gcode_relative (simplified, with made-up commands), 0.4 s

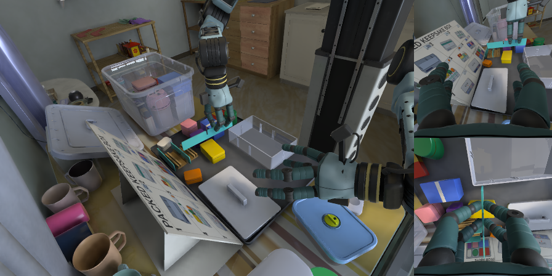R 363 -135 113, 1 1 -100, 10 100 1, 0, tips 19 -7 130, 19 6 130, -19 7 131, -19 -7 131. L 431 131 177, 31 -91 -28, -93 -24 -28, 112, tips 19 66 131, 19 -66 131, -19 -66 131, -19 66 131. Base. Camera 688 308 513, -40 -66 -63, -79 60 -12

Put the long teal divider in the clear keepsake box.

T1 G91 G1 X-17.4 Y6.5 Z0.6 A-0.1 B-0.1 C16.5 S0.1
